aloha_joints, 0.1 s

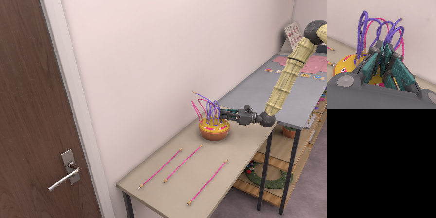R joints 98 42 25 107 -51 72 154, 800 -272 132, 95 31 3, 31 -95 0, 5. Torso joints 748. Base. Camera 282 865 847, 56 -68 -48, -79 -61 -8
[1.714, 0.741, 0.438, 1.866, -0.886, 1.261, 2.688, 0.05, 0.748, 0.000, 0.000, 0.000]

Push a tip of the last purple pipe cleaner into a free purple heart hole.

[1.693, 0.732, 0.436, 1.845, -0.879, 1.243, 2.701, 0.00, 0.747, 0.000, 0.000, 0.000]
